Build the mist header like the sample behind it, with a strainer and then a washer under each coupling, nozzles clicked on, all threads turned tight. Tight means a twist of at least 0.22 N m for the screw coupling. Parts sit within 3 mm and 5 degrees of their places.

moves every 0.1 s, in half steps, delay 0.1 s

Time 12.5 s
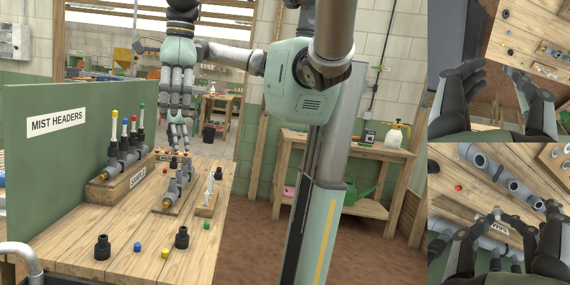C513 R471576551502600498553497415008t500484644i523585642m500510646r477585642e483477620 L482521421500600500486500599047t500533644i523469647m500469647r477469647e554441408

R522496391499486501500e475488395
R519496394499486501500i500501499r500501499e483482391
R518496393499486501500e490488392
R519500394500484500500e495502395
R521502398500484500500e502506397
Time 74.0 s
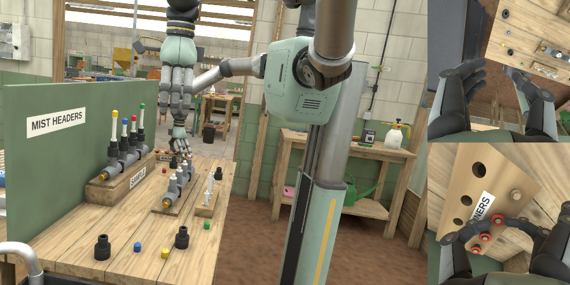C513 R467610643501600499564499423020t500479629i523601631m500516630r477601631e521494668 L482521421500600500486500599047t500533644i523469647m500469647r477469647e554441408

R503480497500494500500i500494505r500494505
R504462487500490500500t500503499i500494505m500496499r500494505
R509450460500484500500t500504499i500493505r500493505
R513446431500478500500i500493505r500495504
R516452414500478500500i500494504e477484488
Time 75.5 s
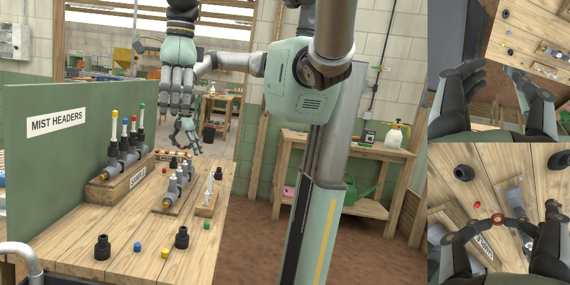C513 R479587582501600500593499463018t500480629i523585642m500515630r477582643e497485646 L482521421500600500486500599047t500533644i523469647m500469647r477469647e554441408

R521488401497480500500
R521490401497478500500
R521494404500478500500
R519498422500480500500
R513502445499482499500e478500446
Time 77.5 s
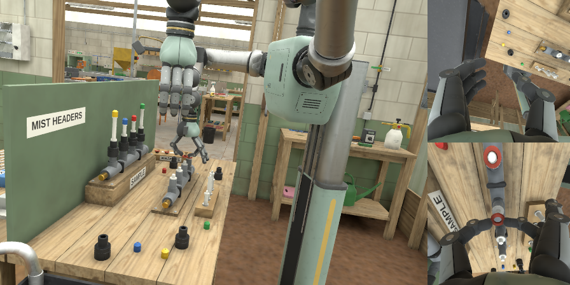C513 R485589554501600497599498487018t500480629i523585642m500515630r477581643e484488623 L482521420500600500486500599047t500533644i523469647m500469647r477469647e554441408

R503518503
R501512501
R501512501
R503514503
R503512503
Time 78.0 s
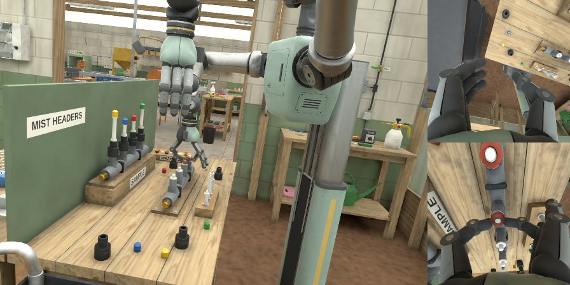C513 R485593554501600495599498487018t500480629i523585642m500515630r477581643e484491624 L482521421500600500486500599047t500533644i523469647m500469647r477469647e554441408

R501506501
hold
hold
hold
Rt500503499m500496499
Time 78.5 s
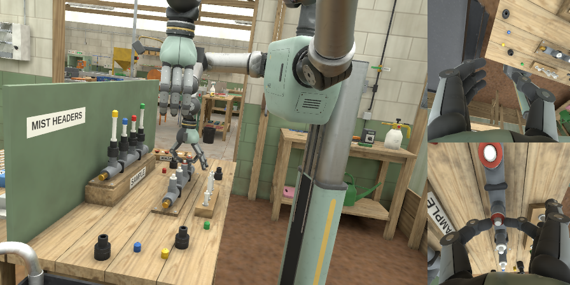C513 R485594554501600495599498487018t500480629i523585642m500515630r477581643e484491623 L482521421500600500486500599047t500533644i523469647m500469647r477469647e554441408

R503500503500502500500t500501500m500499500
R503500503500504500500t500499500m500501500
R503500503500504500500
R501500501500504500500t500498500m500502500
R501496501500504500500t500498500
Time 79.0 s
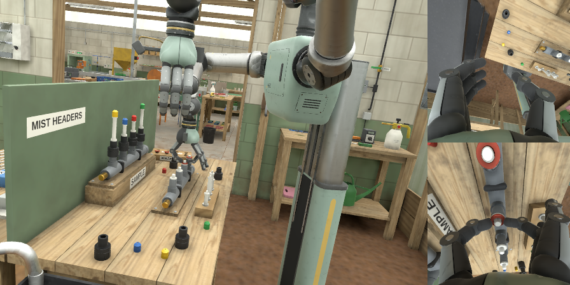C513 R485594554501600495599498484019t500479629i523585642m500516630r477581643e484491623 L482521421500600500486500599047t500533644i523469647m500469647r477469647e554441408

R501476501500504500500t500496500m500504500
R500454508500508500500t500497500i500508494m500505500r500510494
R490448535500518500500t500498500i500511492r500515491
R481456566500528500500i500512492r500516490e528468560 Le496500504
R472472589500534500500i500510492r500512492
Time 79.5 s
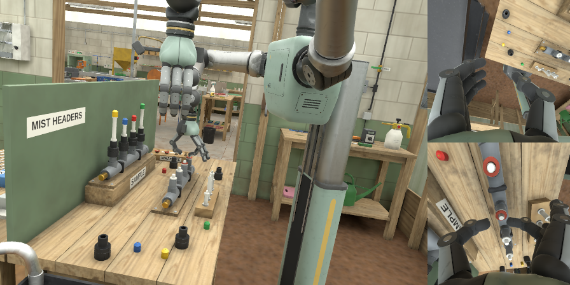C513 R482585561500600496596499471028t500476629i523595635m500521631r477594636e487485632 L482521420500600500486500599047t500533644i523469647m500469647r477469647e554441408

R469484600501532499500i500507494r500507494
R467494606501530499500
R467502606503528500500i500502498r500501498
R467508606503528500500i500505496r500504496
R467510603503528500500r500504496e546502550
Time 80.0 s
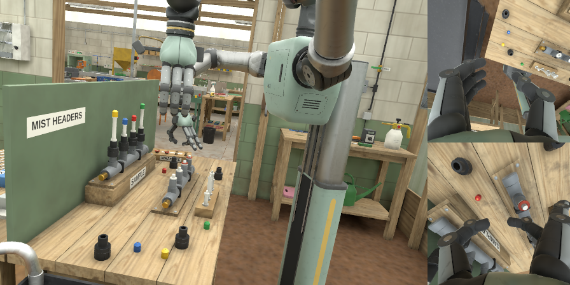C513 R473584589500600497583498445028t500476629i523597634m500522631r477598633e502485652 L482521421500600500486500599047t500533644i523469647m500469647r477469647e554441408

R467512603501528499500e543498544
R467514603500528500500
R468518602501526501500i500502498
R469522600503526500500
R468526602503528500500r500506494
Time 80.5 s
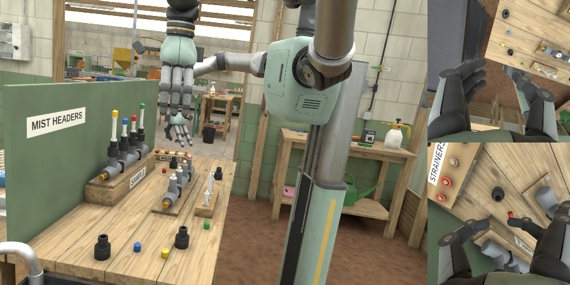C513 R463588616500600498566498425028t500476629i523601631m500522631r477598633e513487663 L482521421500600500486500599047t500533644i523469647m500469647r477469647e554441408

R469530600501530499500i500502498
R471536596500530500500
R472542589501530501500r500504496
R481542566503526500500i500503497e486512491
R488536542503522500500
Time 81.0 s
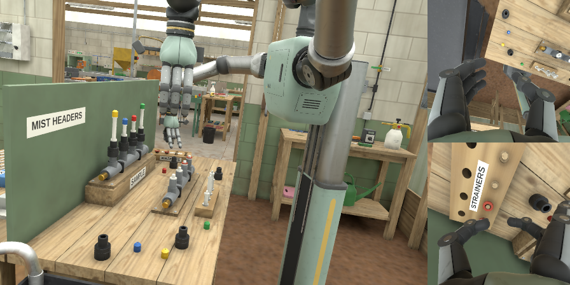C513 R456599640501600498543498410028t500476629i523601631m500522631r477599633e515491664 L482521421500600500486500599047t500533644i523469647m500469647r477469647e554441408

R493520518
R500504503
Rr500504496
hold
hold
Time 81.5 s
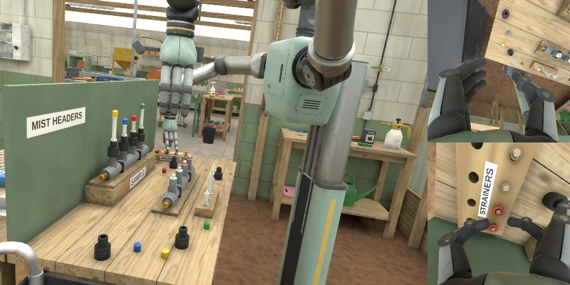C513 R455602643501600499539499408028t500476629i523601631m500522631r477598633e514491663 L482521421500600500486500599047t500533644i523469647m500469647r477469647e554441408

hold
R501498499r500504496
R503498497
R503498497
hold
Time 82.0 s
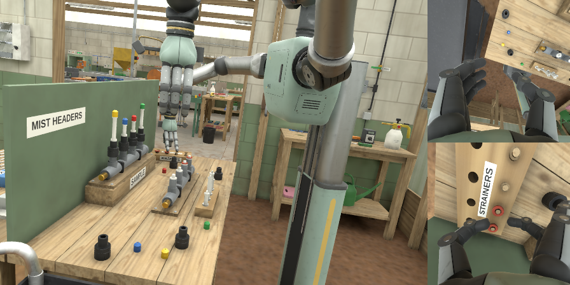C513 R455602642501600499539499408028t500476629i523601631m500522631r477598633e514491663 L482521421500600500486500599047t500533644i523469647m500469647r477469647e554441408

Rr500506494
hold
R501510499500502500500r500504496
R503532500497502500500r500504496
R501540501
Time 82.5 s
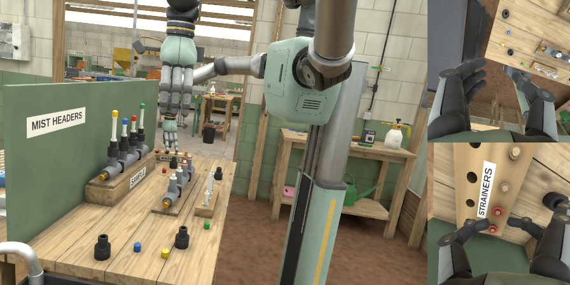C513 R455605642501600498538498408028t500476629i523601631m500522631r477598633e513493663 L482521421500600500486500599047t500533644i523469647m500469647r477469647e554441408

R501534501r500504496
R501520499
hold
hold
Rr500504496
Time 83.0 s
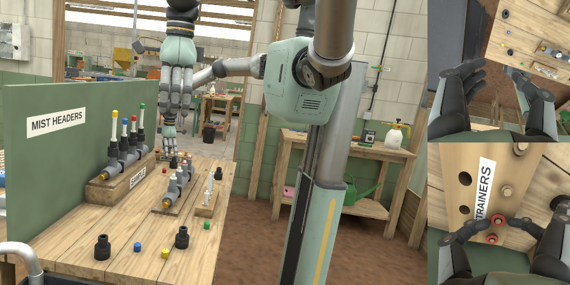C513 R454610642501600498538498407028t500476629i523601631m500522631r477598633e512495662 L482521421500600500486500599047t500533644i523469647m500469647r477469647e554441408

hold
Rt500504500i500502498m500497500
R503498500500498500500t500505500m500495500
hold
R503498500500496500500t500504500m500495500
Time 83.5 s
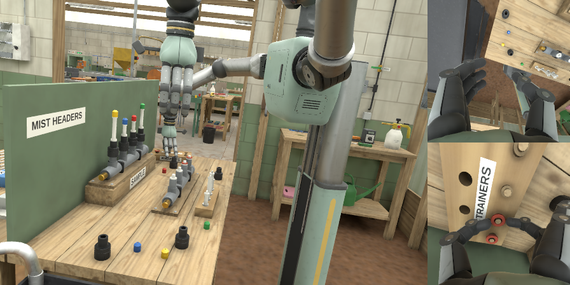C513 R455610642501600498539498408021t500480629i523600632m500518631r477598633e512495662 L482521421500600500486500599047t500533644i523469647m500469647r477469647e554441408

Rm500495500
R503498500500498500500t500499500m500499499
R503500500500496500500t500500498i500501499m500496497r500503498
Rt500501498i500497502m500495497r500499501
R501488499500496500500t500503498i500495504m500495498r500497503
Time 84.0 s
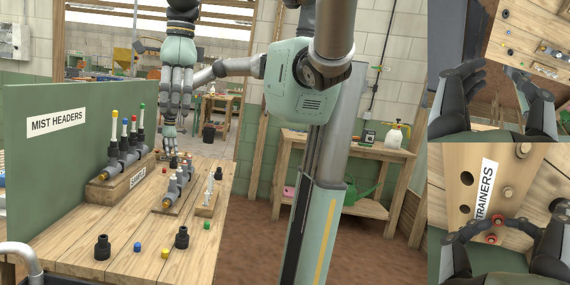C513 R455610643501600498542497409018t500480628i523598633m500516629r477599633e512495662 L482521421500600500486500599047t500533644i523469647m500469647r477469647e554441408

R503468494t500503499i500495504m500496499r500494504
R507448479500496500500i500497502r500495504
R513434453500492500500t500504499m500496499r500495504
R518432429500490500500r500494504
R522444414500492500500r500498501e487476493
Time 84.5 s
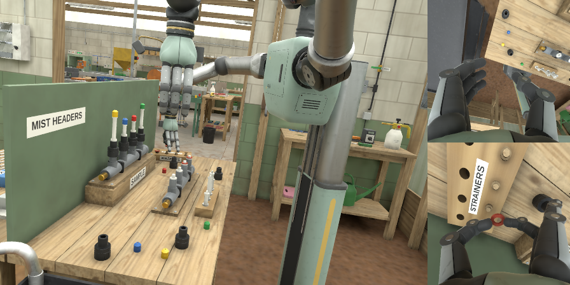C513 R457597633501600498547497412018t500480628i523589640m500516630r477591639e515490664 L482521421500600500486500599047t500533644i523469647m500469647r477469647e554441408

R523456404500492500500
R524464401500492500500i500503498m500494498r500498501
R525468403500492500500
R526470398499492499500r500495503
R526474398499492499500e454488459 Le497500503
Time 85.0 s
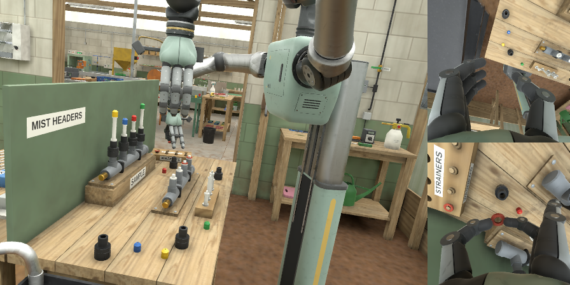C513 R463587607501600498554498416017t500481629i523589640m500516631r477587641e508487658 L482521421500600500486500599047t500533644i523469647m500469647r477469647e554441408

R526478398500492500500
R525480400500494500500r500498501
R526484396499494499500
R526486396499492499500
R528488397499492499500m500494497r500498501e447480423
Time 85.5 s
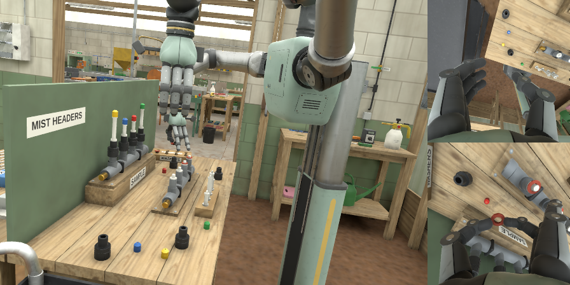C513 R470582579501600498559498420017t500481629i523589640m500516631r477584642e495485644 L482521421500600500486500599047t500533644i523469647m500469647r477469647e554441408

R526490398500492500500e448470416
R525492397500492500500e451480408
R526496398500492500500
R528498397500492500500
R526504401499492499500
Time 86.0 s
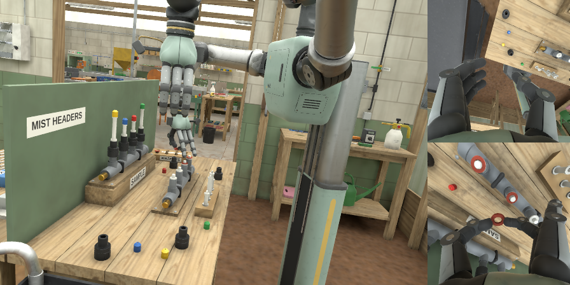C513 R477581551501600499565499424017t500481629i523589640m500516631r477583643e483482619 L482521421500600500486500599047t500533644i523469647m500469647r477469647e554440408

R525510403497492500500
R522518417499492501500
R519522439500492500500e489512432
R513518465
R504506490499498501500
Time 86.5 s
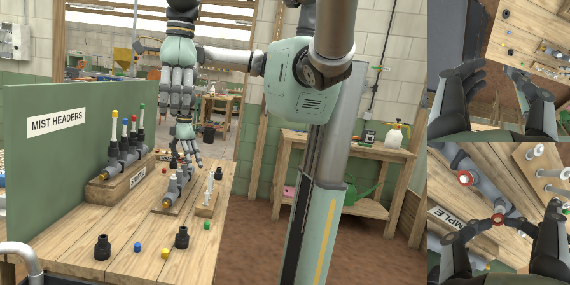C513 R482586531502600499570498429017t500481629i523589640m500516631r477583643e479485599 L482521420500600500486500599047t500533644i523469647m500469647r477469647e554440408

R501500501
hold
hold
hold
hold
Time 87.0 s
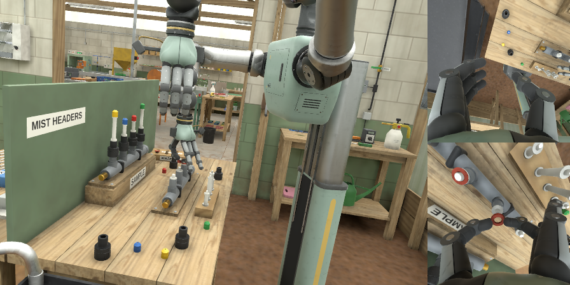C513 R482586531501600499570498429017t500481629i523589640m500516631r477583643e479485599 L482521421500600500486500599047t500533644i523469647m500469647r477469647e554440408

R501500504
hold
hold
hold
hold
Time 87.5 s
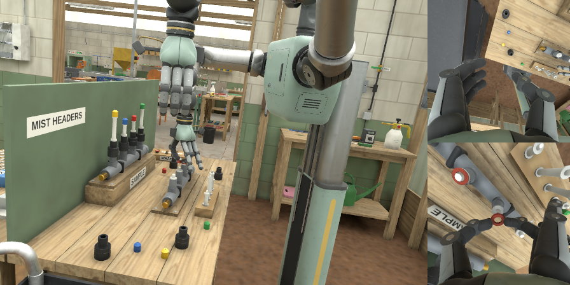C513 R482586531501600499570498429017t500481629i523589640m500516631r477583643e479486599 L482521421500600500486500599047t500533644i523469647m500469647r477469647e554440408

R500510503496500501500
R500522503491500503500
R501522504493500501500
R503516503
R503514503
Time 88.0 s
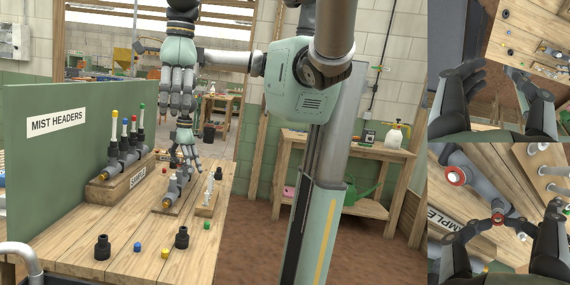C513 R481591531500600494570496429017t500481629i523589640m500516631r477583643e479489602 L482521421500600500486500599047t500533644i523469647m500469647r477469647e554440408

R503514503
R501512501
R501512501
hold
hold
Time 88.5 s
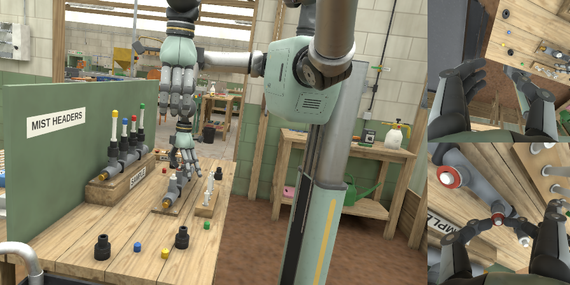C513 R482594531500600495570496429017t500480629i523589640m500515631r477583643e479491602 L482521421500600500486500599047t500533644i523469647m500469647r477469647e554440408

hold
hold
Rt500501499i500501499m500497498
R503500503500502500500t500501500i500501500m500499500
R503500503500504500500t500499500m500501500
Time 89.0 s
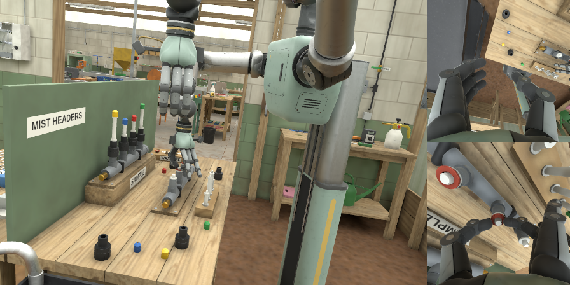C513 R482594531500600495570496429018t500480629i523588640m500515631r477583643e479491602 L482521421500600500486500599047t500533644i523469647m500469647r477469647e554440408

R501498501500504500500i500501499
Rt500498500m500502500
R501496501500502500500t500497500i500502499m500504500r500504498
R501480504500504500500t500496500i500508494m500506500r500511493
R498462510t500497500i500510493r500513491
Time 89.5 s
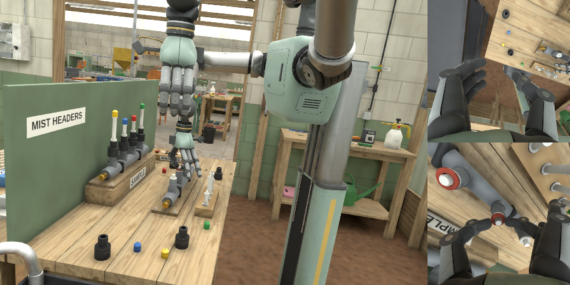C513 R481592531500600495568496426024t500478629i523593638m500519631r477587641e479490602 L482521421500600500486500599047t500533644i523469647m500469647r477469647e554440408

R490464535500502500500i500505496r500513491
R481476563500504500500i500504497r500510492
R472488586500506500500i500505495r500507495
R467494600500506500500e522484582 Le496500504
R467496603501506499500r500502498
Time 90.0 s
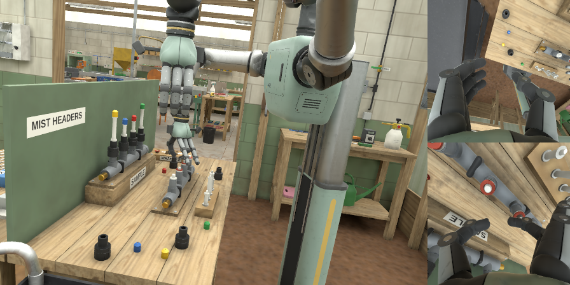C513 R475587548500600495565496424029t500476629i523599633m500522631r477602630e482486619 L482521421500600500486500599047t500533644i523469647m500469647r477469647e554440408

R465498604501506499500i500504496
R467500603503506500500i500504496
R465502604
R465504604501504501500
R467506603500506500500e538498555
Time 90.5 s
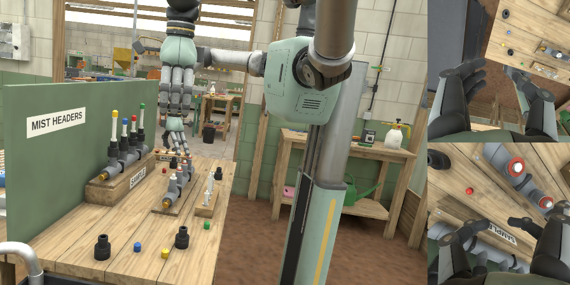C513 R465587576500600496561496421029t500476629i523598633m500522631r477602629e492485640 L482521421500600500486500599047t500533644i523469647m500469647r477469647e554440408

R467506603501506499500i500504496e534496546
R465506602503506500500e531498540
R467508600e529500536
R467512603501504501500e528504531
R467514603501506501500i500504496e524508524
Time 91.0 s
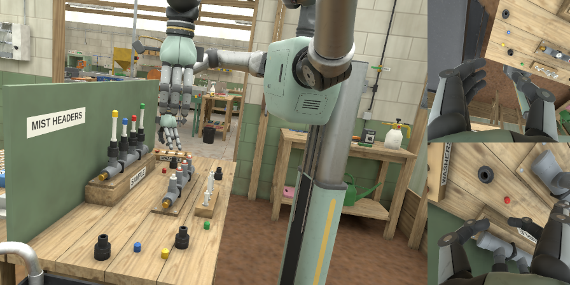C513 R455590604501600497557497418029t500476629i523597634m500522631r477602629e502484652 L482521421500600500486500599047t500533644i523469647m500469647r477469647e554440408

R467516603503506500500e517508520
R467518600501506499500e508508511
R468522599500506500500e506508506
R468526596501506501500i500504497
R471532590503506500500
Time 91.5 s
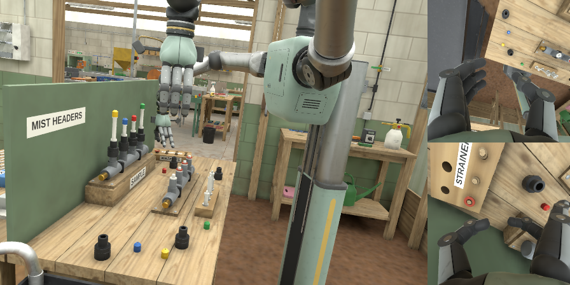C513 R446596631501600497552497415029t500476629i523597634m500522631r477602629e505487656 L482521421500600500486500599047t500533644i523469647m500469647r477469647e554440408

R478532569503504500500
R485530545i500504496
R493518521501502501500
Ri500504497
hold
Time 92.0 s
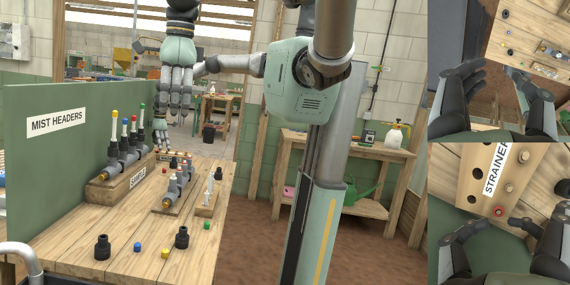C513 R442603642502600498550497414029t500476629i523599632m500522631r477602629e503490654 L481521421500600500486500599047t500533644i523469647m500469647r477469647e554440408

R504496499
Ri500501499
R503502500
R503520500
R504536499501500501500
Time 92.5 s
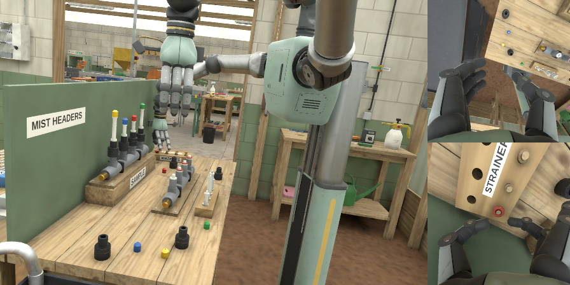C513 R442604642501600498550498413029t500476629i523603629m500522631r477602629e503491654 L482521421500600500486500599047t500533644i523469647m500469647r477469647e554440408

R504536499
R503524497
R503512497
hold
hold
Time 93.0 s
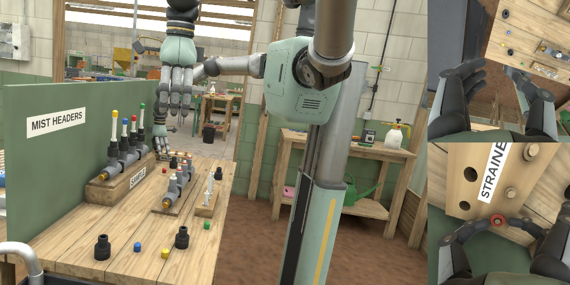C513 R442611642501600499550499413029t500476629i523602629m500522631r477602629e502495652 L482521421500600500486500599047t500533644i523469647m500469647r477469647e554440408

hold
hold
R503498503t500502500m500498499
R503498503500498500500t500505500m500494499
R501498501500496500500m500495500
